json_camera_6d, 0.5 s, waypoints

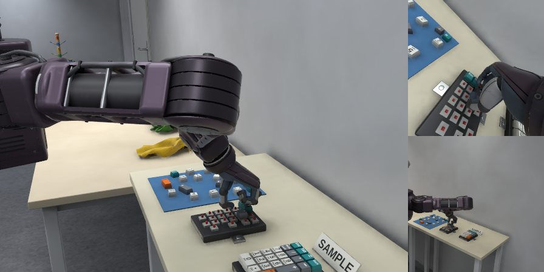R 73 151 873, -4 96 27, 95 -5 31, 11, tips 14 22 91, 15 56 90, 5 37 62, -8 34 55, -18 33 49. Base. Camera 428, -4 -96 -29
{"arm": {"position": [0.073, 0.151, 0.873], "rotation": [-0.307, -0.265, 0.914, 0.951, -0.049, 0.306], "gripper": 0.011, "thumb": [0.014, 0.022, 0.091], "index": [0.015, 0.056, 0.090], "middle": [0.005, 0.037, 0.062], "ring": [-0.008, 0.034, 0.055], "little": [-0.018, 0.033, 0.049]}, "base": [0.000, 0.000, 0.000]}

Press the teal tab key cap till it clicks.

{"arm": {"position": [0.072, 0.157, 0.874], "rotation": [-0.307, -0.263, 0.915, 0.951, -0.040, 0.308], "gripper": 0.013, "thumb": [0.014, 0.022, 0.091], "index": [0.014, 0.058, 0.094], "middle": [0.005, 0.037, 0.062], "ring": [-0.008, 0.034, 0.055], "little": [-0.018, 0.033, 0.050]}, "base": [0.000, 0.000, 0.000]}
